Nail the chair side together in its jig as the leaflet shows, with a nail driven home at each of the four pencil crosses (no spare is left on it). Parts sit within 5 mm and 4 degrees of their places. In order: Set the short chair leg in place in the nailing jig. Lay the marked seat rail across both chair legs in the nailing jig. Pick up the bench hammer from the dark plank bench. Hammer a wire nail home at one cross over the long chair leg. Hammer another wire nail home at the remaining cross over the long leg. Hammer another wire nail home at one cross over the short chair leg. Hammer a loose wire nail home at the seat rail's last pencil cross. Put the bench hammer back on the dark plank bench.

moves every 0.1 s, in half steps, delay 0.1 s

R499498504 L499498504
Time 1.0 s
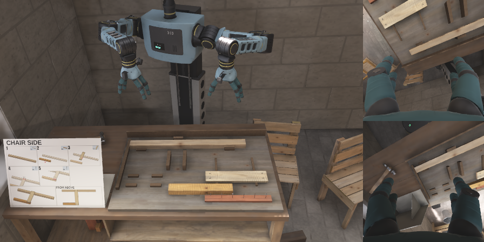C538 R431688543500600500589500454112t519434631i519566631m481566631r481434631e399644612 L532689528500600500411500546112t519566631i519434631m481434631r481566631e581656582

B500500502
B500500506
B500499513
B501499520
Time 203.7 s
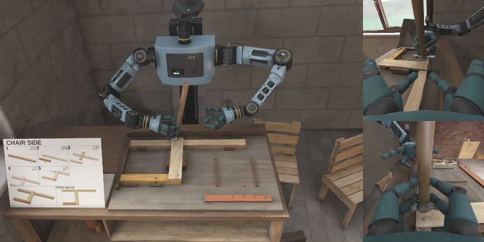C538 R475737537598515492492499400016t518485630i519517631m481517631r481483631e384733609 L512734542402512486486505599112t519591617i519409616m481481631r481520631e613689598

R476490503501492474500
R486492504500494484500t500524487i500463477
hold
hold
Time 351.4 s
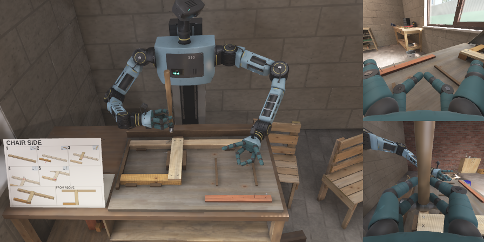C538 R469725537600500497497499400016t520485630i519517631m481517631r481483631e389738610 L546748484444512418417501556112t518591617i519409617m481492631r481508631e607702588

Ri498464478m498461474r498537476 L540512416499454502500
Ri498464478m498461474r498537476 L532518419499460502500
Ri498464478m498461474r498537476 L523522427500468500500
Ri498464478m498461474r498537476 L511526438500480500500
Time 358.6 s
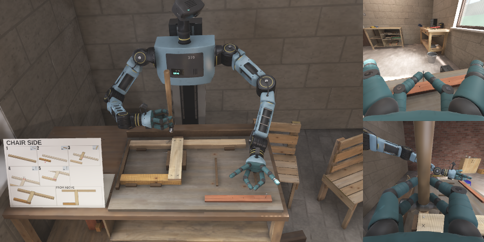C538 R469725537600500497497499400016t519485630i519517631m481517631r481483631e389738610 L551748454471511405404500529112t518591617i519409617m481492631r481509631e588709572

Ri497464478m497461474r497537476 L428484615500544500500e557472541
Ri497464478m497461474r497537476 L422492622500548500500e548474539
Ri497464478m497461474r497537476 L419494625500548500500e541478538
Ri497464478m497461474r497537476 L419496625500548500500e532476530
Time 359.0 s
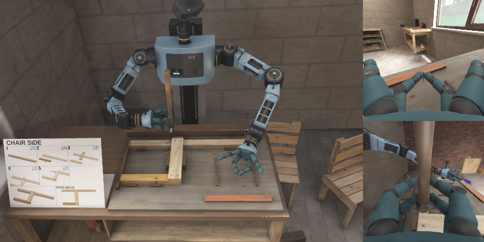C538 R469725537600500497497499400016t519485630i519517631m481517631r481483631e389738610 L539746474449511415415501552112t518591617i519409617m481492631r481509631e599704579

Ri497464478m497461474r497537476 L417494624500548500500e525476524
Rt501524488i497464478m497461474r497537476 L417496624500550500500e515476513
Ri497464478m497461474r497537476 L417496624502550501500e512474510
Ri497464478m497461474r497537476 L419496625502550501500e504476501
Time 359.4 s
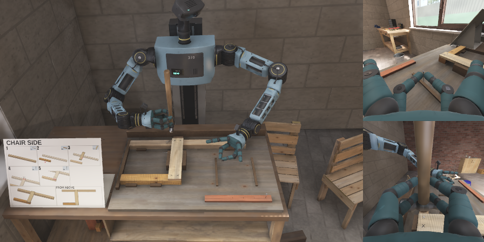C538 R469725537600500497497499400016t520485630i519517631m481517631r481483631e389738610 L522744498425511435435501576112t518591617i519409617m481492631r481509631e605699585

Rt500524488i497464478m497461474r497537476 L419496625500548500500
Ri497464478m497461474r497537475 L417496624500548500500
Ri497464478m497461474r497537475 L419496623500550500500
Ri497464478m497461474r497537476 L419496620500550500500
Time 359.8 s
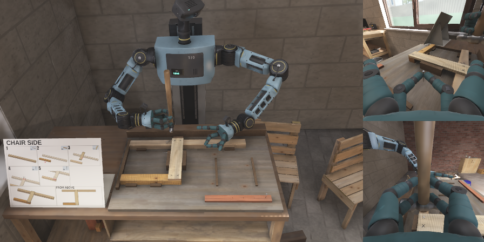C538 R469725537600500497497499400016t520485630i519517631m481517631r481483631e389738610 L509744517411511456455501590112t518591617i519409617m481492631r481509631e606697586

Ri497464478m497461474r497537476 L417498616500548500500
Ri497464478m497461474r497537476 L414500597500540500500
Ri497464478m497461474r497537475 L412504569501530498500
Ri497464478m497461474r497537475 L412508538501518498500
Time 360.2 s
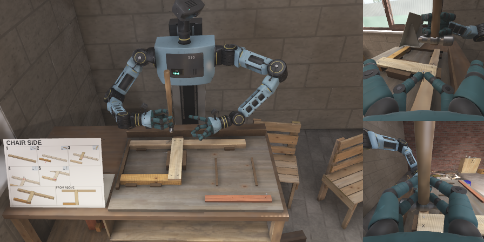C538 R469725537600500497497499400016t520485630i519517631m481517631r481483631e389738610 L492743537402511482482501598112t518591617i519409617m481492631r481509631e601695580

Ri497464478m497461474r497537476 L410510513
Ri497464478m497461474r497537476 L418508498
Ri497464478m497461474r497537476 L429508494e449524461
Ri497464478m497461474r497537475 L449506495
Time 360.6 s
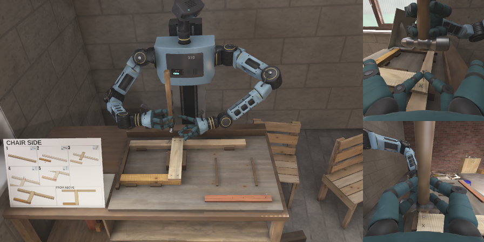C538 R469725537600500497497499400016t520485630i519517631m481517631r481483631e389738610 L477745538402511486486501599112t518591617i519409617m481492631r481509631e592700572

Ri497464478m497461474r497537475 L466502497500500500500
Ri497464478m497461474r497537475 L483500498
Ri497464478m497461474r497537476 L492500501
Ri497464478m497461474r497537476
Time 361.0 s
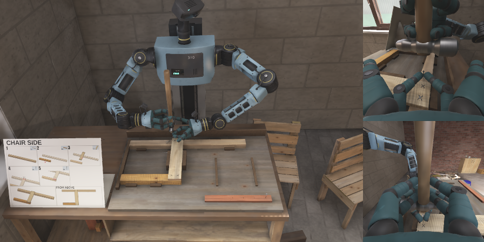C538 R469725537600500497497499400016t520485630i519517631m481517631r481483631e389738610 L473746537402511486486501599112t518591617i519409617m481492631r481509631e589701570

Ri497464478m497461474r497537475
Ri497464478m497461474r497537475
Ri497464478m497461474r497537475
Ri497464478m497461474r497537476
Ri497464478m497461474r497537476
Ri497464478m497461474r497537475 L502500501
Ri497464478m497461474r497537475
Ri497464478m497461474r497537475
Ri497464478m497461474r497537475
Ri497464478m497461474r497537475
Ri497464478m497461474r497537475
Ri497464478m497461474r497537475
Ri497464478m497461474r497537475 L500500503
R503500503i497464478m497461474r497537475 L502504501
R507502501i497464478m497461474r497537475 L503508503498500499500
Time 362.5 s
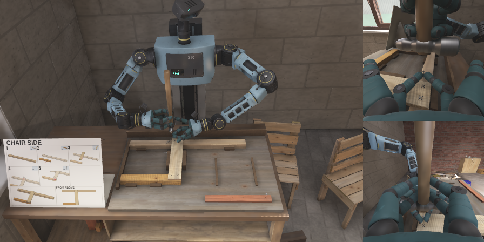C538 R469725537600500497497499400016t520485630i519517631m481517631r481483631e389738610 L473746537402511486486501599112t518591617i519409617m481492631r481509631e588701570

R511504502i497464478m497461474r497537475 L503510503
R513504503i497464478m497461474r497537475 L502510504500500497500
R513504503i497464478m497461474r497537475 L500510503
R510504503i497464478m497461474r497537475 L500508503
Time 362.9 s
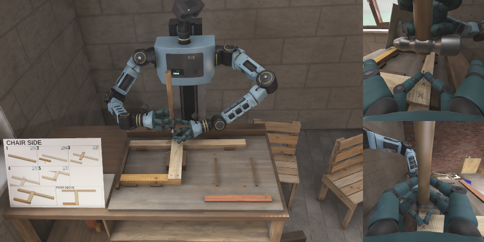C538 R471726537600500497497499400016t520485630i519517631m481517631r481483631e390739610 L473748537402513486486501599112t518591617i519409617m481492631r481509631e588702570

Ri497464478m497461474r497537475 L500506503
Ri497464478m497461474r497537475
Ri497464478m497461474r497537475 L500502503
R500498503i497464478m497461474r497537475
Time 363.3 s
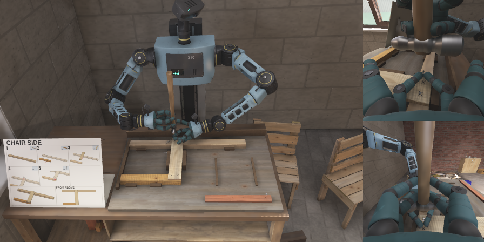C538 R472727537600500497497499400016t520485630i519517631m481517631r481483631e390739610 L473749537402513486486501599112t518591617i519409617m481492631r481509631e588703570

Ri497464478m497461474r497537475
Ri497464478m497461474r497537475
Ri497464478m497461474r497537475
Ri497464478m497461474r497537475
R502500504i497464478m497461474r497537475
R500506506i497464478m497461474r497537475
R500510506i497464478m497461474r497537475
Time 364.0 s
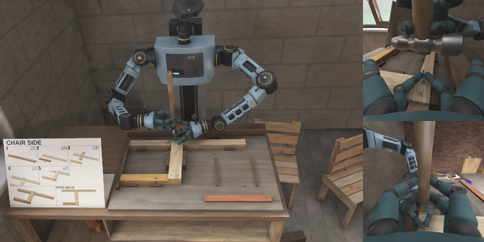C538 R472727537600500497497499400016t520485630i519517631m481517631r481483631e390739610 L473749537402513486486501599112t518591617i519409617m481492631r481509631e588703570

R500508506i497464478m497461474r497537475
R500516503i497464478m497461474r497537475
R500562500i497464478m497461474r497537475
R498590499i497464478m497461474r497537475
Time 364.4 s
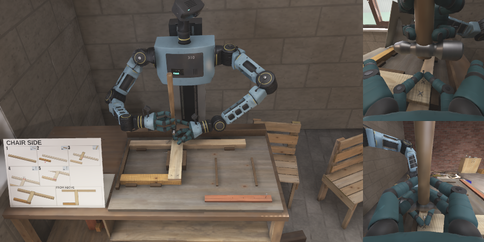C538 R472729538600500497497499400016t520485630i519517631m481517631r481483631e390740611 L473749537402513486486501599112t518591617i519409617m481492631r481509631e588703570

R498526496i497464478m497461474r497537475
R497440495i497464478m497461474r497537475e489480482
R498428496502500501500i497464478m497461474r497537476e483476480
Ri497464478m497461474r497537476 Lm500501499
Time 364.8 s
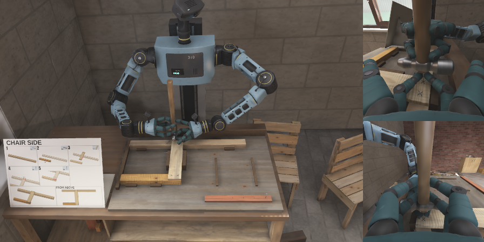C538 R471732536600500497497499400016t520485630i519517631m481517631r481483630e391740610 L473749537402513486486501599112t518591617i519409617m481492631r481509631e588703570

Ri497464478m497461474r497537475
Ri497464478m498461474r497537475 Lr500499500
R500496503i497464478m498461474r497537475 Lr500498500
Ri497464478m498461474r497537476 Lr500499500
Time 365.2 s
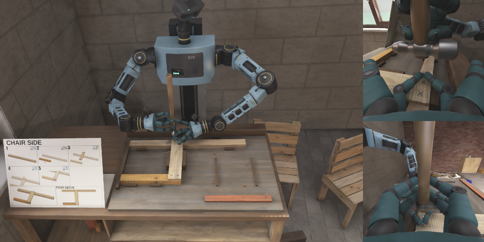C538 R471729536600500497497499400016t520485630i519517631m481517631r481483630e391739610 L473749537402513486486501599112t518591617i519409617m481492631r481508631e588703570

R503498508i497464478m498461474r497537476 Lm500501500
R505498512i497464478m498461474r498537475
R505498512i497464478m498461474r498537475 Lr500499499
R502512507i497464478m498461474r498537475
R499562502i497464478m498461474r498537476 Lm500501500
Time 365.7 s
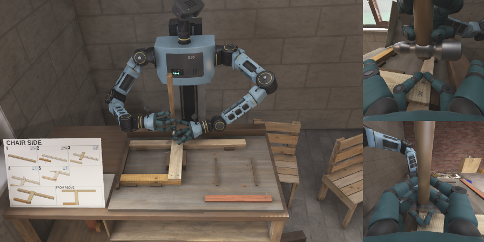C538 R472729538600500497497499400016t520485630i519517631m481517631r481483630e390740611 L473749537402513486486501599112t518591617i519409617m481492631r481508631e588703570

R497590497i497464478m498461474r498537476
R497524495i497464478m498461474r498537475 Lm500502500
R498440496i497464478m498461474r498537475
R498430496t498525487i500463477m500462476r500537477 Lm500503499
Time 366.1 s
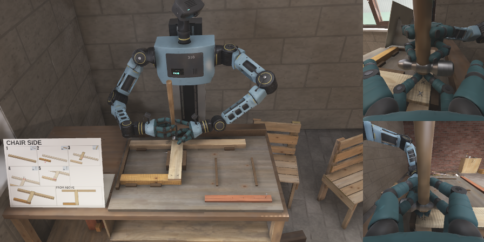C538 R472737537600499497497499400016t520485630i519517631m481517631r481483631e393742612 L473749537402513486486501599112t518591617i519409617m481491632r481508631e588703570

Lm500503498
R500482503 Lm500502498r500500501
Lm500501498
Lr500499501
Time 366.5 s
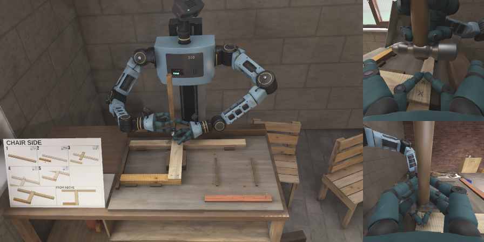C538 R471729536600500497497499400016t518485630i519517630m481517631r481483631e391740610 L473749537402513486486501599112t518591617i519409617m481493631r481509631e588703570

R500498503 Lm500499499r500497500
R502504504 Lm500499500r500496499
R503512505 Lm500498502r500496498
R505522507 Lr500497497
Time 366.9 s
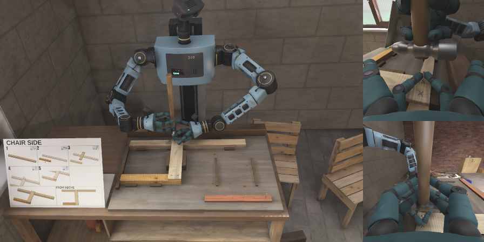C538 R471730536600500497497499400016t518485630i519517630m481517631r481483631e391740610 L473749537402513486486501599112t518591617i519409617m481492630r481507632e588703570

R505528507 Lm500502502r500499498
R505528507e503504503 Lr500501498
R505524507 Lm500505500r500503500
R503516505 Lm500506499r500504501
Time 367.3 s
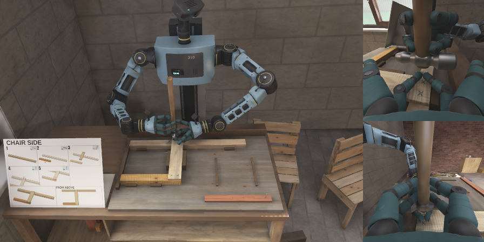C538 R472735537600500497497499400016t518485630i519517630m481517631r481483631e392741611 L473749537402513486486501599112t518591617i519409617m481491633r481507630e588703570

R500508503 Lm500505497r500504502
R500502503 Lm500500498r500503503
R500502503 Lm500495499r500499502
R500502503 Lm500496500r500497500
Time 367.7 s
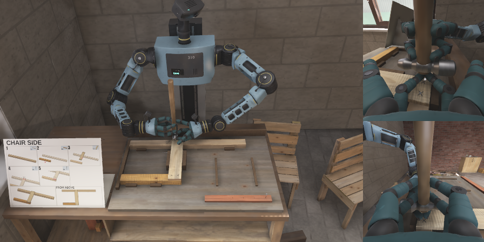C538 R472736537600500497497499400016t518485630i519517630m481517631r481483631e392742612 L473749537402513486486501599112t518591617i519409617m481496631r481511632e588703570

R500502503
hold
R500500503 Lr500499499
Rt501525486i499464477m499461475r499537477
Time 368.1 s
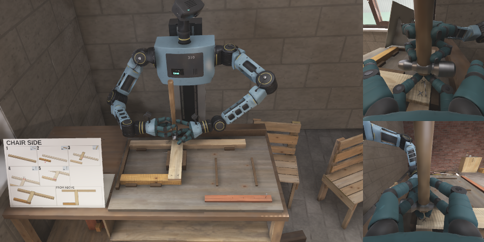C538 R472737538600500497497499400016t518485630i519517630m481517631r481483631e392742612 L473749537402513486486501599112t518591617i519409617m481492631r481509632e588703570

Ri499464477m499461475r499537477
Ri499464477m499461475r499537477
Rt500525487i499463477m499461476r499537477
Ri499463477m499461476r499537477
Ri499463477m499461476r499537477
Ri499464477m499461475r499537477
R502496501i499464477m499461475r499537477
R502486501i499463477m499461475r499537477
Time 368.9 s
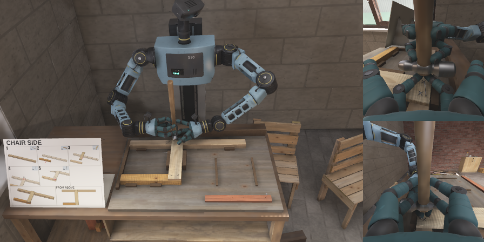C538 R472738538600500497497499400016t520485630i519517631m481517631r481483631e392742612 L473749537402513486486501599112t518591617i519409617m481492631r481508631e588703570

R499470502i499463477m499461476r499537477
R492446501i499463477m499461476r499537477
R486430501i498463477m499461475r498537477
R483432501i498463477m498461475r498537477
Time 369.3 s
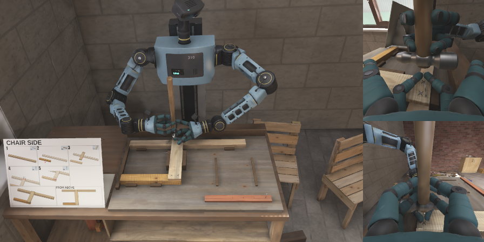C538 R472732537600500497497499400016t520485630i519517631m481517631r481483631e392741611 L473749537402513486486501599112t518591617i519409617m481492631r481508631e588703570

R485448503i498463477m498461475r498537477
R490470502i498463477m498461475r498537477
Ri498463477m498461475r498537477
Ri498463477m498461475r498537477
